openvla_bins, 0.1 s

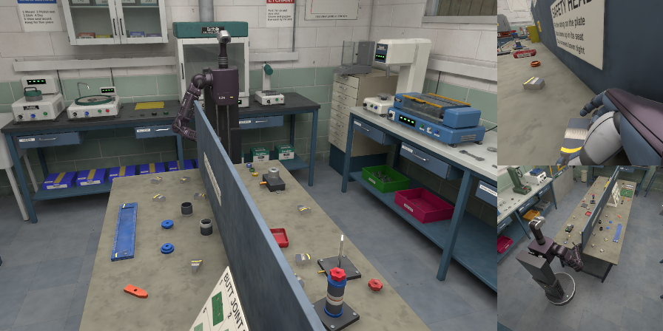R -171 16 1938, 63 78 -2, -48 36 -80, 44, tips 13 1 104, 13 78 105, 6 36 62, -8 34 55, -18 32 50. Base. Camera 812, -1 -92 -40

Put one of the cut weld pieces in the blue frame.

128 129 128 128 128 128 122 128 130 128 128 126 128 128 128 128 128 128 128 128 128 128 128 128 128
